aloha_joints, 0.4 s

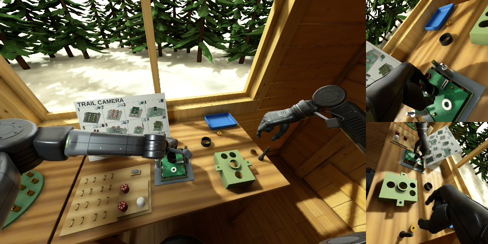R joints 9 75 13 96 107 -88 -53, 376 -450 173, 0 1 -100, 49 87 1, 23, tips 15 20 125, 15 73 126, 6 44 74, -10 40 66, -21 39 59. L joints 94 17 -107 109 48 -61 79, 437 -52 66, 0 0 -100, -88 47 0, 15, tips 15 -25 124, 15 -67 125, 7 -44 64, -10 -41 57, -22 -41 52. Torso joints 294. Base. Camera 95 -21 566, 74 -17 -65, -22 -98 1
[1.639, 0.298, -1.874, 1.894, 0.840, -1.070, 1.377, 0.16, 0.015, -0.025, 0.124, 0.015, -0.067, 0.125, 0.007, -0.044, 0.064, -0.010, -0.041, 0.057, -0.022, -0.041, 0.052, 0.158, 1.310, 0.219, 1.671, 1.872, -1.544, -0.920, 0.24, 0.015, 0.020, 0.125, 0.015, 0.073, 0.126, 0.006, 0.044, 0.074, -0.010, 0.040, 0.066, -0.021, 0.039, 0.059, 0.294, 0.000, 0.000, 0.000]

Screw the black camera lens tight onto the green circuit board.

[1.727, 0.363, -1.978, 1.773, 1.335, -0.581, 0.439, 0.00, 0.016, -0.036, 0.122, 0.017, -0.056, 0.123, 0.007, -0.045, 0.063, -0.010, -0.042, 0.056, -0.022, -0.042, 0.051, 0.159, 1.312, 0.219, 1.670, 1.873, -1.546, -0.920, 0.24, 0.015, 0.020, 0.125, 0.015, 0.072, 0.125, 0.006, 0.044, 0.074, -0.010, 0.040, 0.066, -0.021, 0.039, 0.059, 0.293, 0.000, 0.000, 0.000]
